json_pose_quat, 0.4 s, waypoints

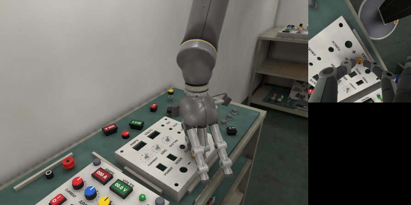R 416 91 87, -4 3 -100, -82 56 5, 20, tips 0 -23 176, 30 125 157, 0 20 178, -30 124 157. Base. Camera 179 510 501, 60 -65 -48, -75 -66 -5
{"arm": {"position": [0.416, 0.091, 0.087], "rotation": [0.012, 0.467, -0.884, -0.024], "gripper": 0.020, "thumb": [0.000, -0.023, 0.176], "index": [0.030, 0.125, 0.157], "middle": [0.000, 0.020, 0.178], "ring": [-0.030, 0.124, 0.157]}, "base": [0.000, 0.000, 0.000]}

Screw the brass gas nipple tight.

{"arm": {"rotation": [0.019, 0.721, -0.693, -0.019], "gripper": 0.018, "thumb": [0.000, -0.020, 0.176], "middle": [0.000, 0.018, 0.178]}}
